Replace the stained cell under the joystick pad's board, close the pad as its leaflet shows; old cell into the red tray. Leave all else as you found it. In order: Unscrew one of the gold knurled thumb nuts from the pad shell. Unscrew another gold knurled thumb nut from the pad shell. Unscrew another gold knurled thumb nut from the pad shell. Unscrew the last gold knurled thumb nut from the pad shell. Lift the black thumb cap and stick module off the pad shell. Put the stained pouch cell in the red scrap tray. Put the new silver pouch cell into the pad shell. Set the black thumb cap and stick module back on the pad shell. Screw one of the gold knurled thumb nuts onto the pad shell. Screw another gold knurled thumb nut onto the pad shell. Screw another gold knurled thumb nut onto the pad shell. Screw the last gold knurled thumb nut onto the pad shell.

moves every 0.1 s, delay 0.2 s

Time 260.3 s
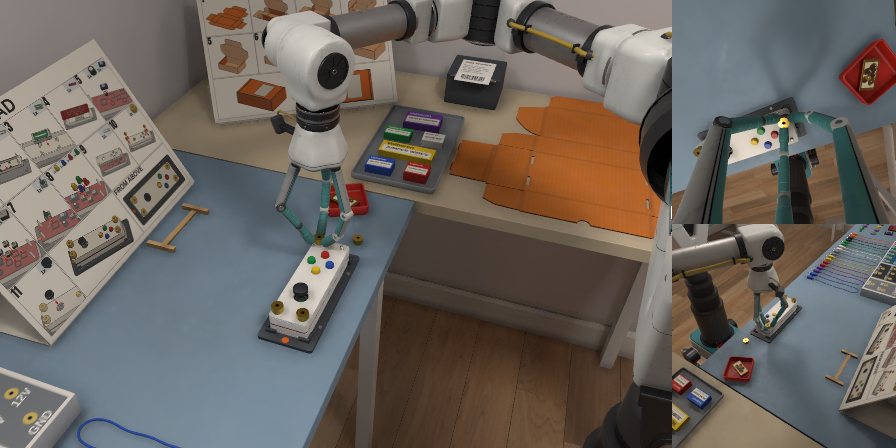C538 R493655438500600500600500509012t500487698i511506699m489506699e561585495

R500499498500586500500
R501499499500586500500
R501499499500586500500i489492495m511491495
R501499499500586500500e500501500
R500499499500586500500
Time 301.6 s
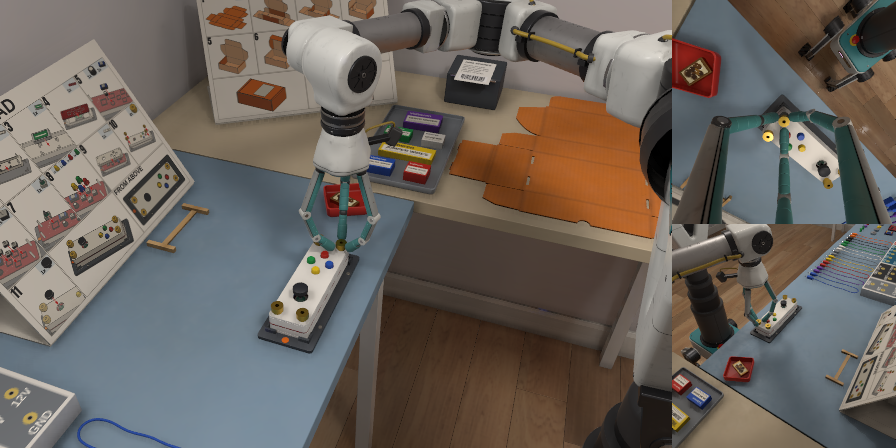C538 R502654435500600500510500400020t500484699i514507699m486509699e565589496

R500499499500415500500t500499500i501501500m499500500
R500499499500414500500t500498500i502501500m499501500
R500499499500414501500i502502500e502497501
R501498498500414501500m499501501
R501498499500415501500
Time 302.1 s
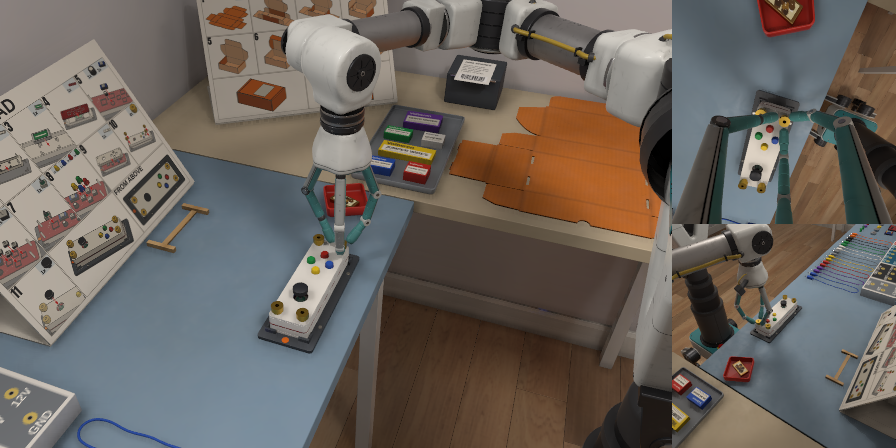C538 R502654435500600500594499465022t500482699i515508699m485509699e565588497

R501498498500415500500
R501499499500415500500t500499501
R500499499500415500500i500500501e502498501
R501499499500414501500
R501499499500414501500
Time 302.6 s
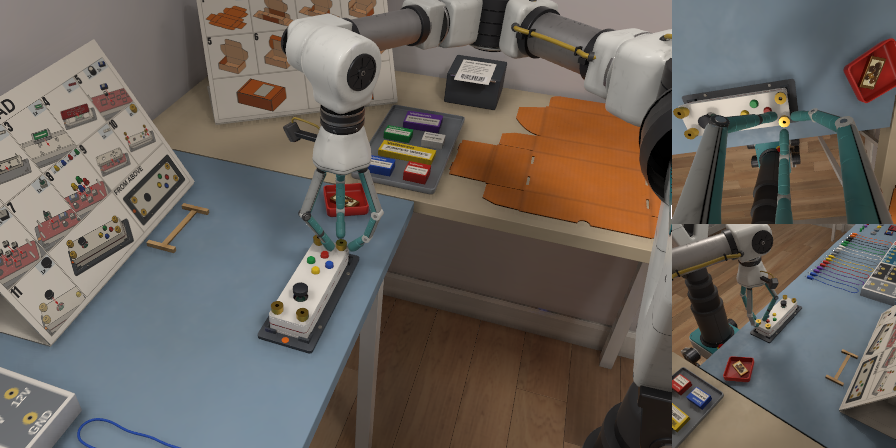C538 R502654435500600500572500569025t500481699i516509699m484510700e565588497

R501499498500414500500
R500499498500415500500
R500498498500415500500e501497501
R500499499500415500500
R501499499500415500500
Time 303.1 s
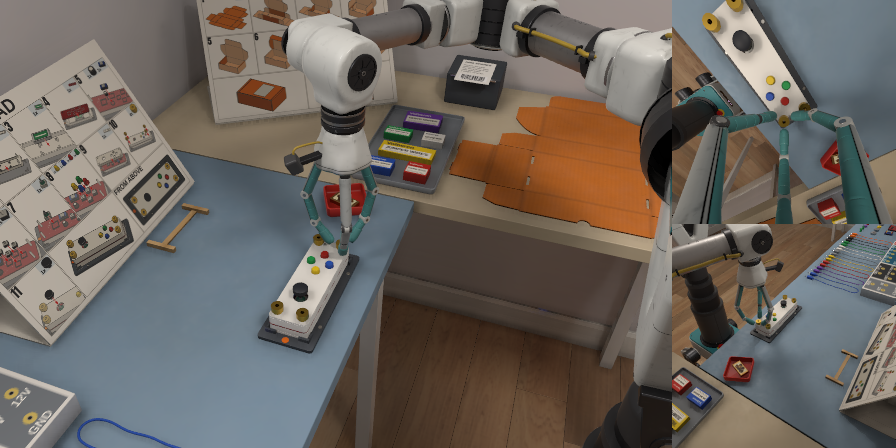C538 R502654435500600500469500595025t500481700i516509700m484510700e564587497

R500500499500415500500
R500500499500418500500t500504500i497498500m503498500
R500501499500438500500t500506500i495497500m505497500
R500501499500462500500t500506500i495497500
R501501498t500503499i497498499m503498499
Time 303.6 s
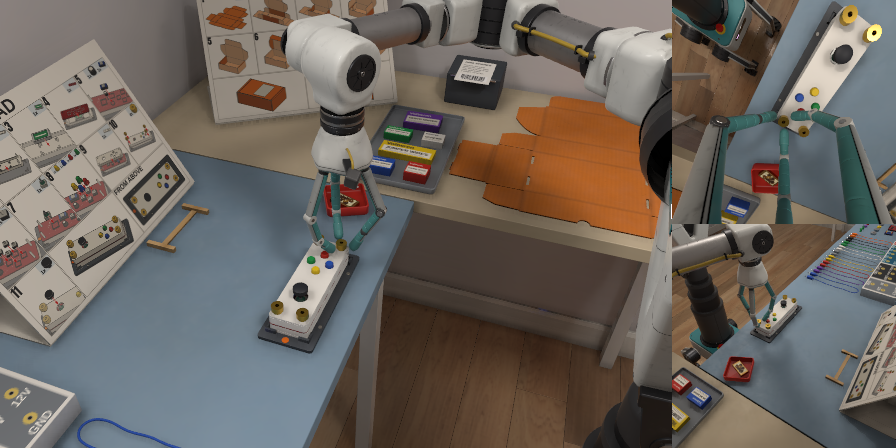C538 R502654435500600500401500516021t500483700i515509700m485509700e564587497

R501501498500497500500t500506497i493496497m507496497
R501501499500522500500t500510496i488493495m512493495e503499501
R500500499500548500500t500511496i487492494m513492494
R500499499500569500500i488492495m513492495
R500499499500580500500m511491495
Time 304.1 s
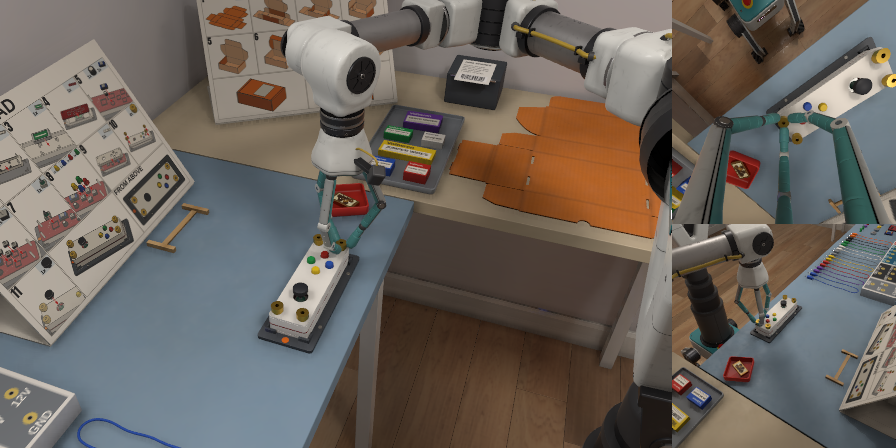C538 R502655435500600500400500503012t500487699i510506699m490507699e565587497

R500499499500583500500
R501499498501585500500e501501501
R501499498501585500500
R501499498500586500500
R500499498500586500500
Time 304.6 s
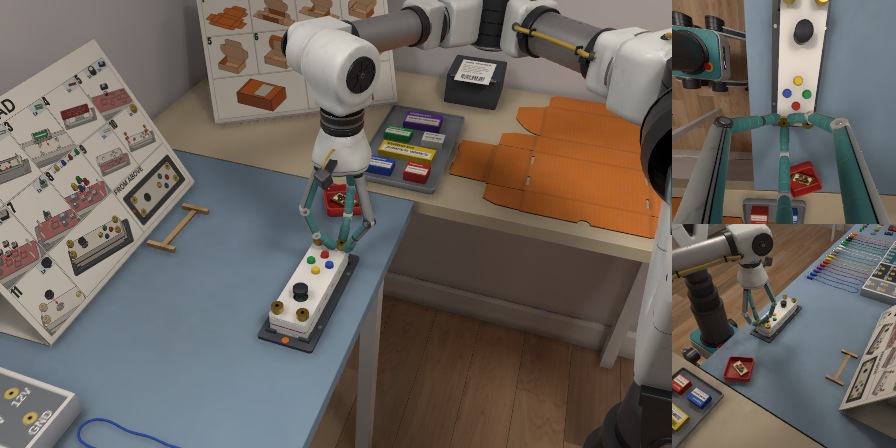C538 R502655435500600500452500587012t500487699i510506699m490507699e565587497

R500499498500586500500
R500500498500585500500e503502501
R500500498500585500500
R500499498500585500500m511489495
R500499498500586500500
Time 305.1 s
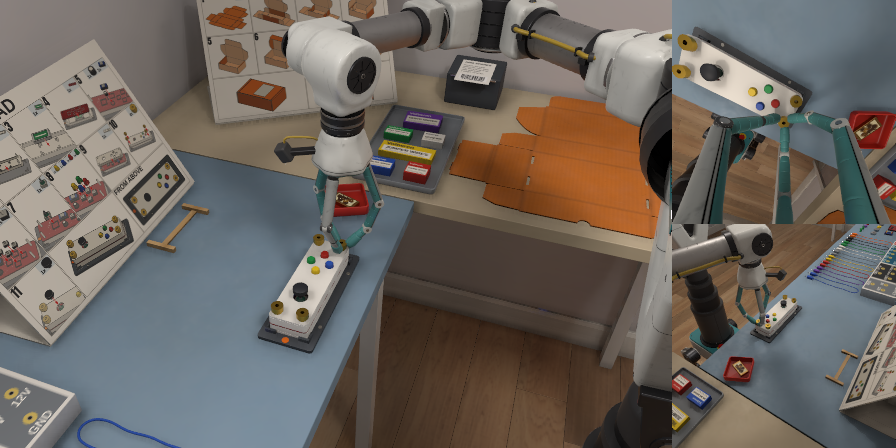C538 R502655435500600500566500575012t500488698i510507699m490508699e565588497

R500499498500586500500
R500499498501586500500e501501501
R500499498501586500500
R500499498500586500500
R499499499500586500500
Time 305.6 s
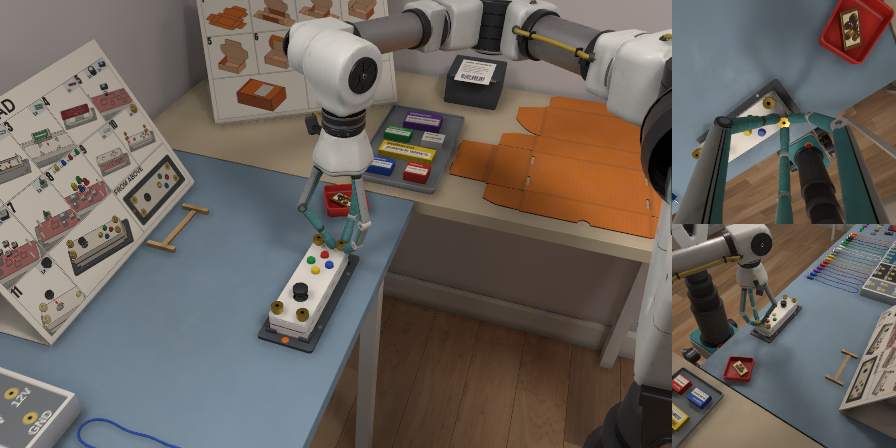C538 R502655435500600500599500484012t500488698i510507699m490507699e565589497

R500499499500586500500
R500500499500585500500e502502501
R500500499500585500500
R500499499500585500500
R500499499500582500500
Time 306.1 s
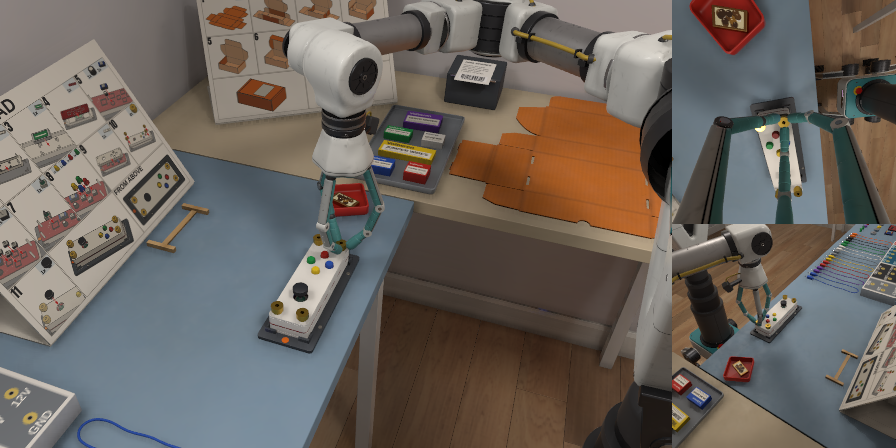C538 R502655434500600500517500402012t500487699i511506699m490507699e565590496

R500499499500561500500
R500499499500537500500
Rt500510497i488492495m509489495
hold
hold
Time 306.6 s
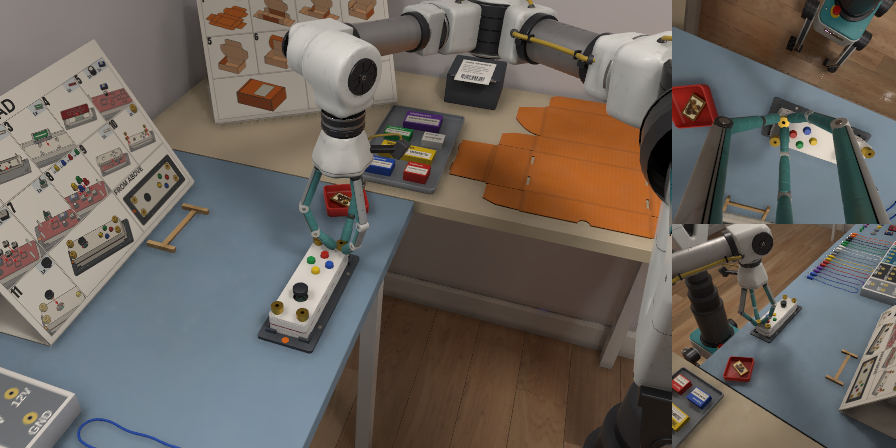C538 R502655435500600500447500415012t500487699i511506699m490507699e564591496

hold
R500499499500499500500t500508498i491494497m507492497
R500498499500495500500t500503499i497498499m502497499
R500497499500474500500t500499500i501500500m499500500
R501497499500450500500t500499500i501501500m499501500e502496501
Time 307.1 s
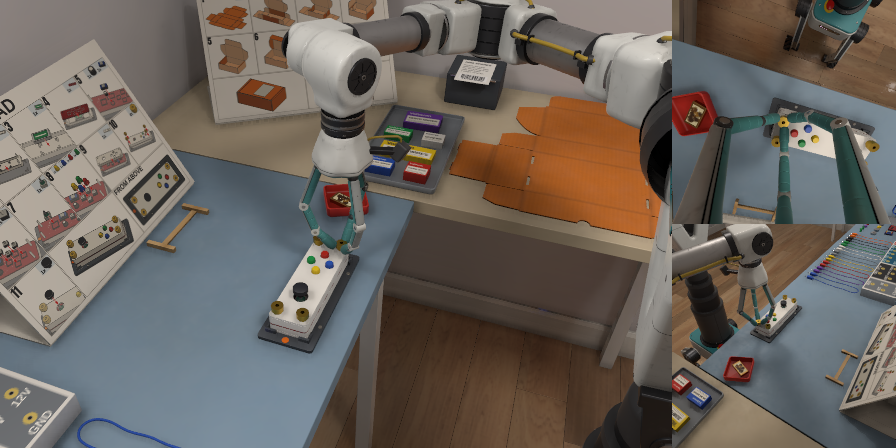C538 R502655435500600500445500416013t500486699i511506699m490506699e564591496

R501496499500430500500t500498500i501501500m498501500
R501496499500421500500t500498500i502500500m498502500
R501497498500417500500t500498500i502500500m498501500
R500498498500415500500i502501500m498501500
R500499498500414500500t500499500i502502500m498501500e501497501
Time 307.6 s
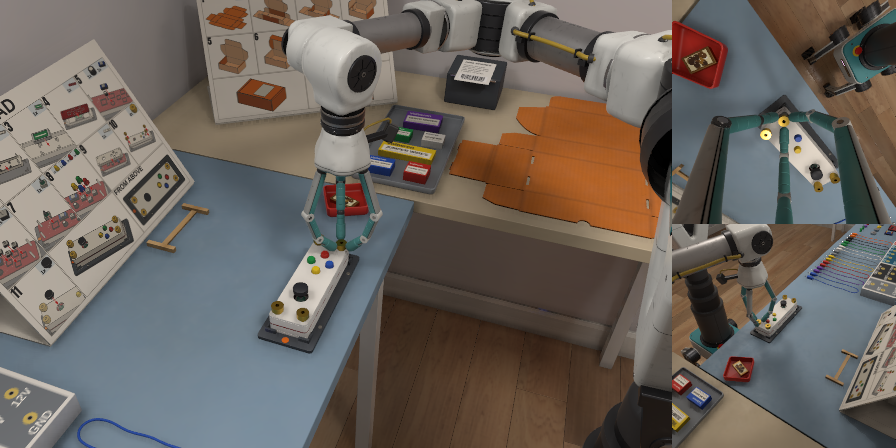C538 R502654435500600500533500406020t500483699i514507699m487508699e565590496

R500500499500418500500t500502500i497499500m501499501
R501501499500440501500t500504500i496498500m503498501
R501502499
Rt500501500i499499500m501499500
R500501499500500500500t500503499i495496498m505497498
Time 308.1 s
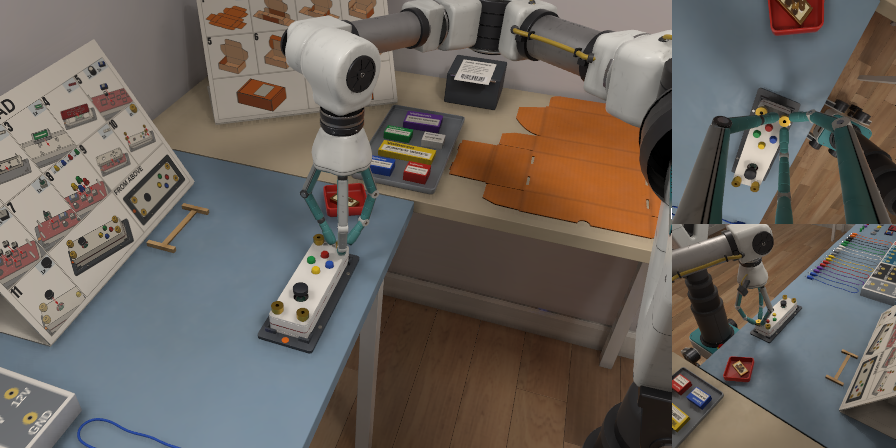C538 R502654435500600500592500460016t500486699i513508700m488507700e565589497

R500501499500524500500t500504498i492495497m507496497
R500500499500549500500i493495497m506497497
R500500499500569500500t500504498i492495497m506496497
R500500499500576500500t500505499i490495497m507494497e501501500
R500499499500559499500i490497497m506492497
